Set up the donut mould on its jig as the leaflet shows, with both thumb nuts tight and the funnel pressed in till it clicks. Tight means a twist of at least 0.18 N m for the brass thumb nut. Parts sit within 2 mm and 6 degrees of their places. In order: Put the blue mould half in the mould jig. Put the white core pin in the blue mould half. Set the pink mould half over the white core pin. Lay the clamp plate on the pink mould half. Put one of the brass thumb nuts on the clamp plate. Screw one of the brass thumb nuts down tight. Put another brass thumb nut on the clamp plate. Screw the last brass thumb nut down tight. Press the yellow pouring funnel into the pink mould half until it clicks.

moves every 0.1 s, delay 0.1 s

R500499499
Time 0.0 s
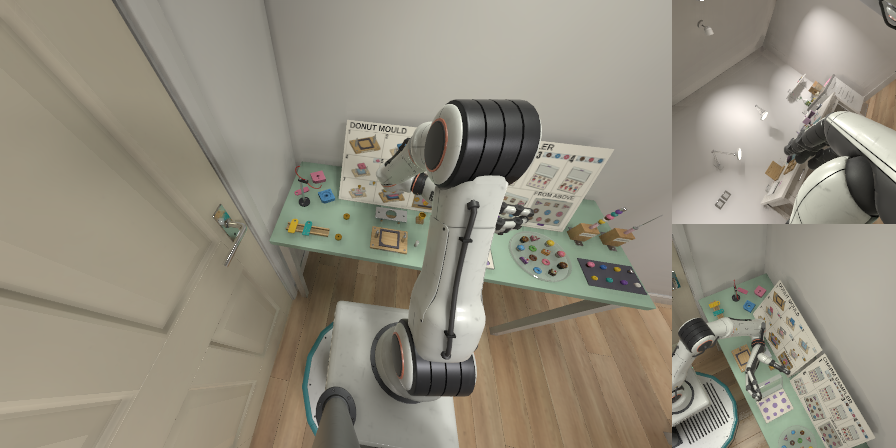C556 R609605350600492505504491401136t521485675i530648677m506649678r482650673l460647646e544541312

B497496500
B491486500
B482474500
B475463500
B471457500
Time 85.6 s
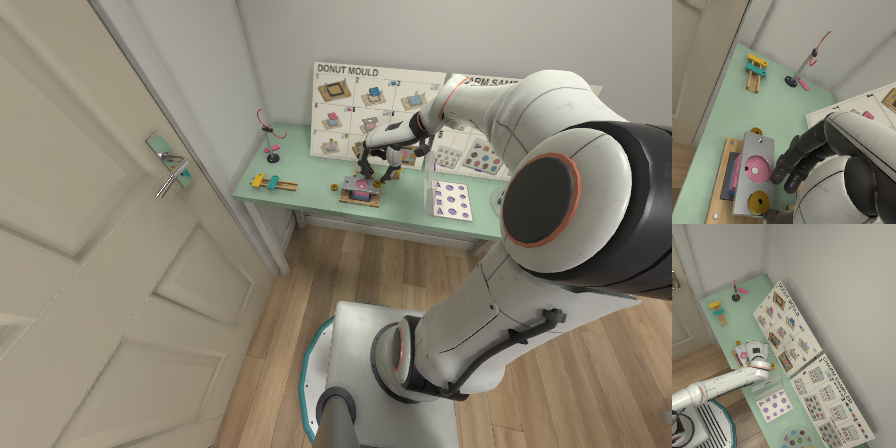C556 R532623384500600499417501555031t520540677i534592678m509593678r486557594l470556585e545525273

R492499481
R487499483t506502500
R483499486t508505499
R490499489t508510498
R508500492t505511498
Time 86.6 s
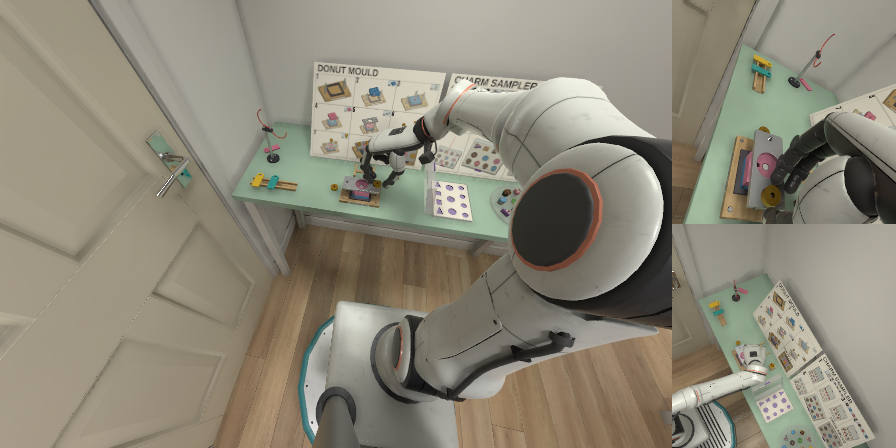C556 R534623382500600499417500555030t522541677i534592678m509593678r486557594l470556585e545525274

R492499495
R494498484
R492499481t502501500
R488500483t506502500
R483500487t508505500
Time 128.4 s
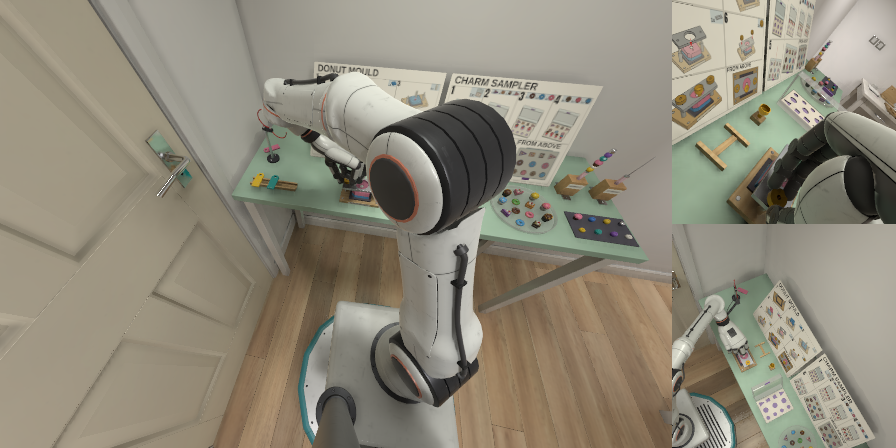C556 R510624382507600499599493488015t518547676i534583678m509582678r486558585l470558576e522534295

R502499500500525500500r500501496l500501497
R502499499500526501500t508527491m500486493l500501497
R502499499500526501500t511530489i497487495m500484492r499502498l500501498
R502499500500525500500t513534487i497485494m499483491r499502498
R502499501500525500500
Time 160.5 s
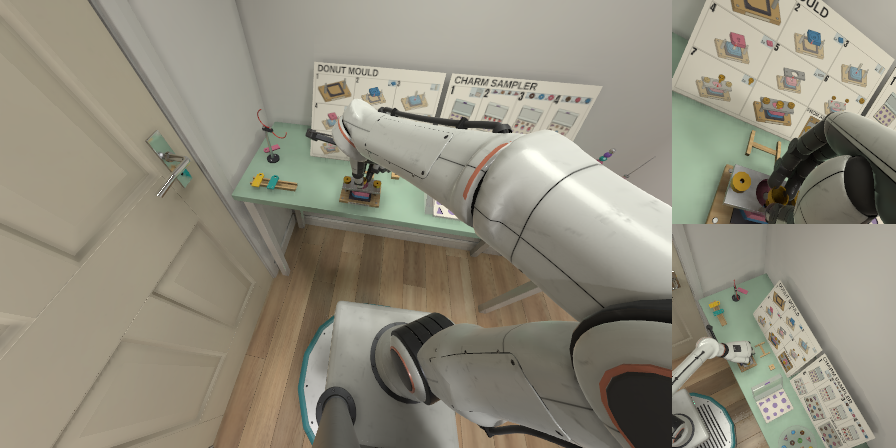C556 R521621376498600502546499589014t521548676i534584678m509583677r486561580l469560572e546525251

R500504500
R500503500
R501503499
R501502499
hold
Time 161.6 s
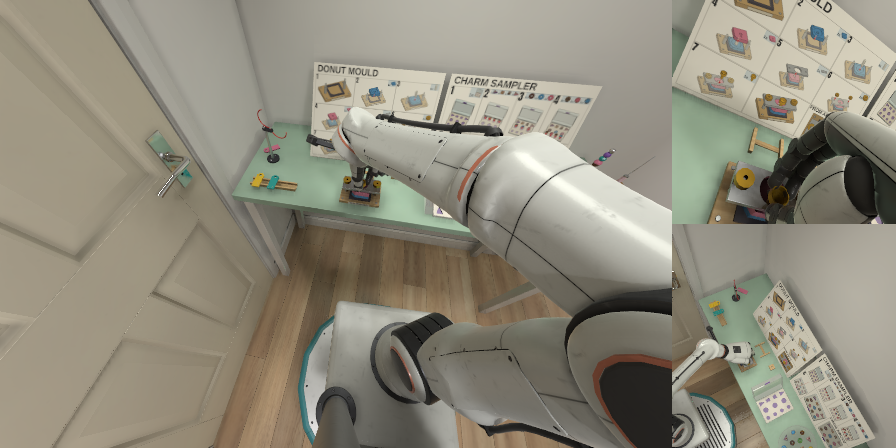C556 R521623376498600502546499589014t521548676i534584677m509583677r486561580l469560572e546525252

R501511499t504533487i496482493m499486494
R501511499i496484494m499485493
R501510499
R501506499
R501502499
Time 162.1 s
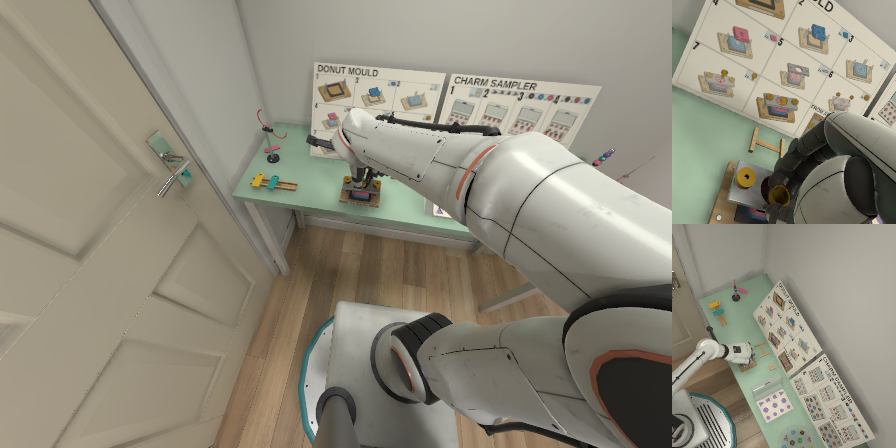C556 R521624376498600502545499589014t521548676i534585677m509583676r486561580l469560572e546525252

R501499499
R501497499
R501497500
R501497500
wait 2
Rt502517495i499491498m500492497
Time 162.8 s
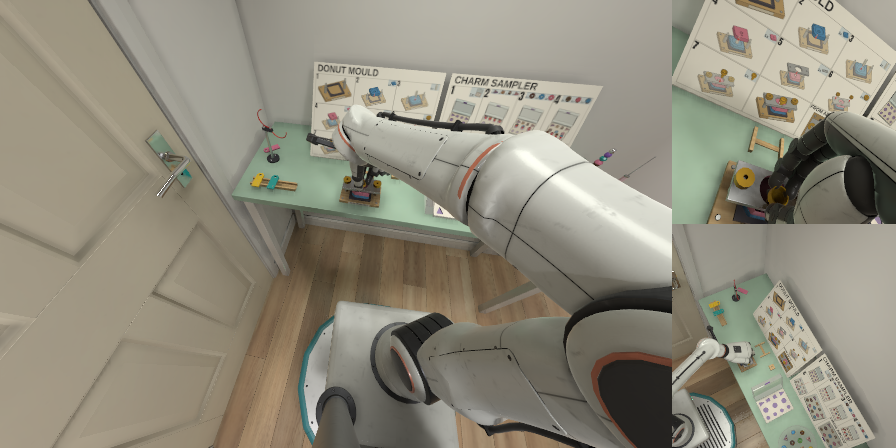C556 R521623376498600501546500589015t521548676i534585678m509583677r486561580l469560572e546525252

R501496499t500501500i500499500m500499500
Rt500499500i500501500m500501500
R500496500t500499499i499501499m500501499
Rt500499499i499502499m500502499
R501496499t500498500i500502500
R501492499t500492500i500509500m500510500r500497504l501497503
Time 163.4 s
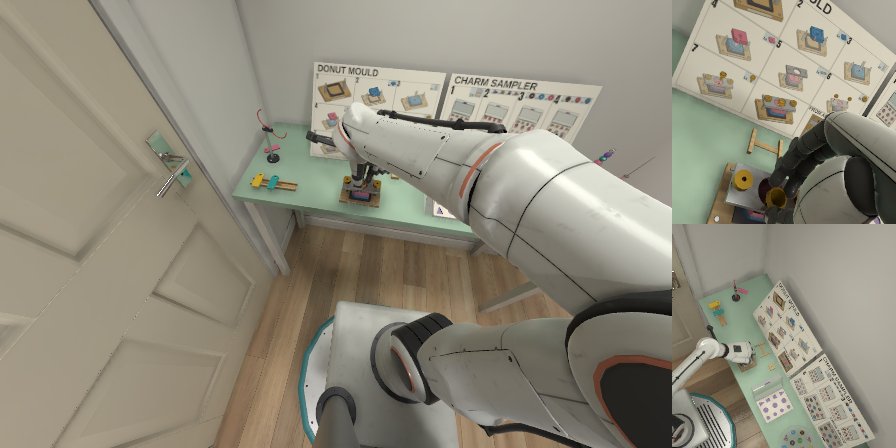C556 R521622376498600501546499589021t521545676i534588677m509586677r486561580l469560572e546525251

R501485499t500487500i500513500m500515500r500496505l500498504
R501475499t500484500i500517500m500518500r500498508l501497508
R501465499t500483501i500517501m500517501r500499506l500499505
R501457500i500510501
R501452500t500494500i500504500r500500503l501500502
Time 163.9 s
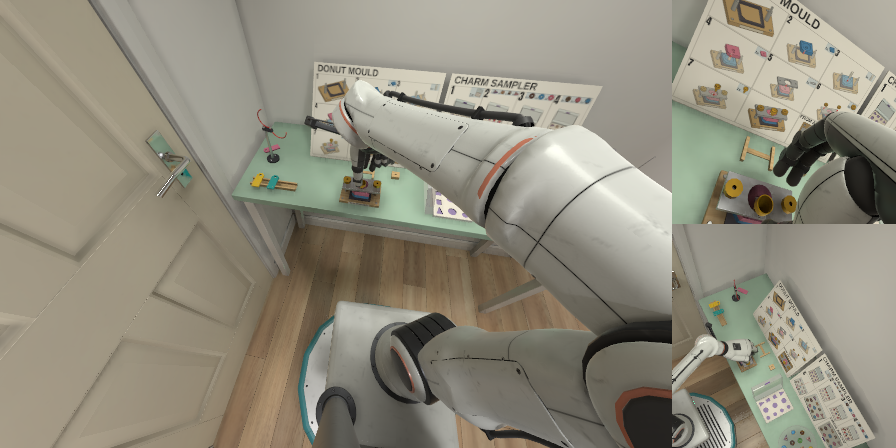C556 R521609376498600502546499589065t521524677i534610678m509610678r486557589l469556580e548525247

R501454500r500500503l501500502
R501461500r500500503l501500502
R501473500r500500503l500500503
R501484499
R501493499
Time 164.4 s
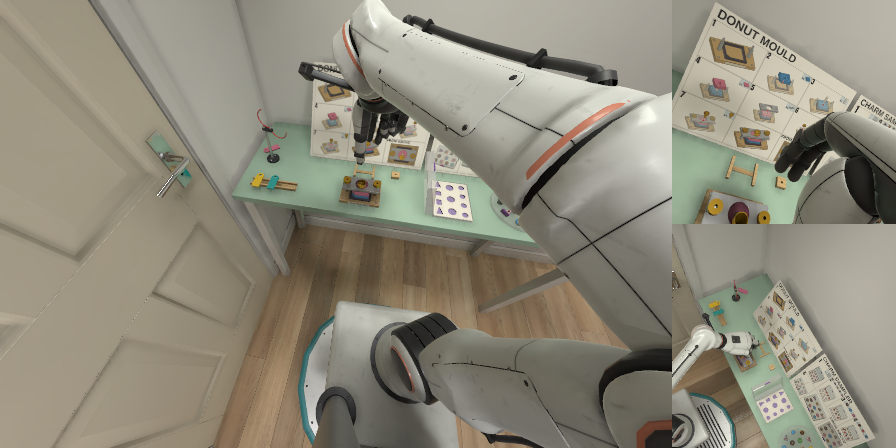C556 R521588376498600502546499589070t521521676i534612678m509612678r486557593l469556584e548525246

Rl501499501
hold
hold
R500500500
hold
hold
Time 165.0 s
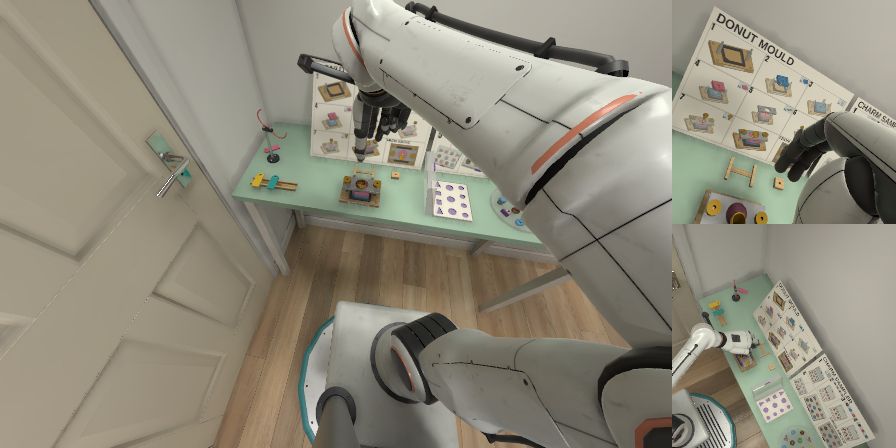C556 R521587376498600501546500589070t521521676i534612678m509612678r486557594l470555585e548525246

hold
hold
hold
hold
hold
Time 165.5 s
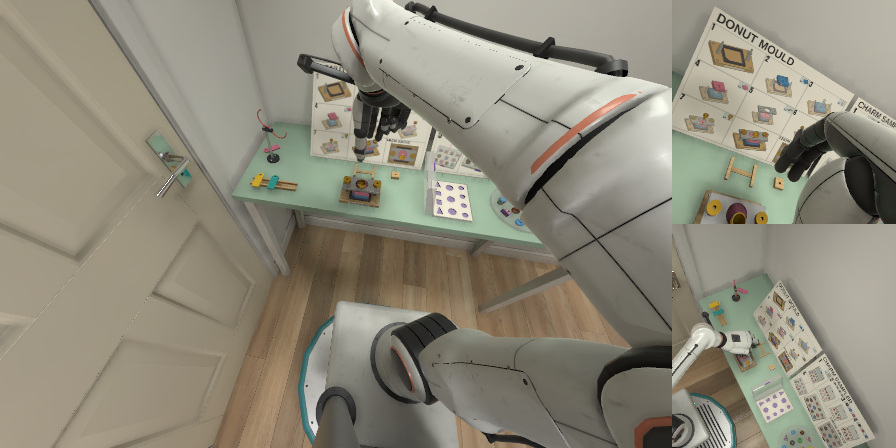C556 R521587376498600501546500589070t521521676i534612678m509612678r486557594l470555585e548525246

hold
hold
hold
hold
hold
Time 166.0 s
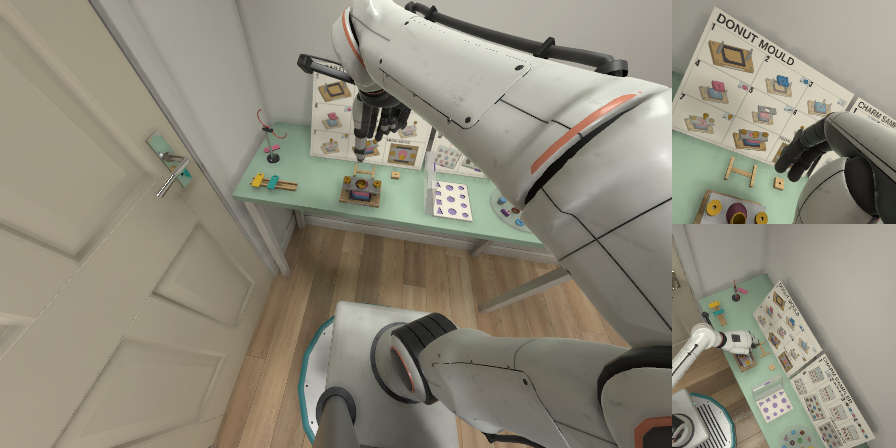C556 R521587376498600501546500589070t521521676i534612678m509612678r486557594l470555585e548525246

done
